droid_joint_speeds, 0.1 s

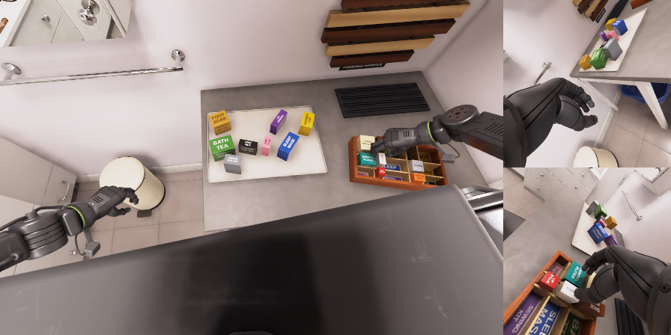R joints -1 78 -34 74 133 -54 -107, 344 -489 108, 1 -1 -100, 40 92 -1, 33, tips 12 17 104, 20 62 105, 6 62 105, -9 35 49, -19 34 45. L joints 4 88 -58 125 2 -12 57, 323 283 141, 8 -6 -99, -78 61 -10, 12, tips 13 -26 105, 20 -52 105, 6 -51 105, -9 -34 56, -18 -33 50. Torso joints 882. Base. Head -12 66. Camera 110 -13 729, 40 -8 -91, -20 -98 0

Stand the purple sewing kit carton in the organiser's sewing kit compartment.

[0.16, 0.06, -0.32, 0.95, -0.78, 1.28, 1.79, 0.57, 0.000, 0.000, 0.000, 0.000, 0.000, 0.000, 0.000, 0.000, 0.000, 0.000, 0.000, 0.000, -0.001, 0.004, 0.012, 0.00, 0.00, 0.00, 0.00, 0.00, 0.00, 0.00, 0.85, 0.000, 0.000, 0.000, 0.000, 0.000, 0.000, 0.000, 0.000, 0.000, 0.000, 0.000, 0.000, 0.000, 0.000, 0.000, 0.000, 0.000, 0.000, 0.00, 0.00, 0.00]
